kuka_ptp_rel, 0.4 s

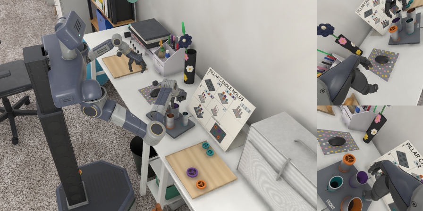R joints 31 67 -78 86 58 -63 13, 559 -42 137, 0 0 -100, 77 63 0, 57, tips 15 11 124, 24 82 125, 6 82 125, -10 40 66, -21 39 59. L joints 84 53 -70 108 67 -81 -15, 442 329 162, 0 -1 -100, -91 42 0, 55, tips 15 -12 125, 24 -82 125, 6 -81 125, -10 -40 66, -22 -39 59. Torso joints 521. Base. Camera -19 -1336 1323, 26 72 -65, 94 -35 -1

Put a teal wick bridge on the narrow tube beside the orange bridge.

R: PTP_REL {A1 10.64, A2 -0.99, A3 0.60, A4 -2.06, A5 3.44, A6 1.33, A7 -7.75}
R: GRIP(57.0)
R: SET_little({little_x 0.5, little_y -0.3, little_z 1.6})
L: PTP_REL {A1 0.02, A2 -0.07, A3 -0.07, A4 -0.03, A5 -0.07, A6 0.06, A7 -0.05}
L: GRIP(55.2)
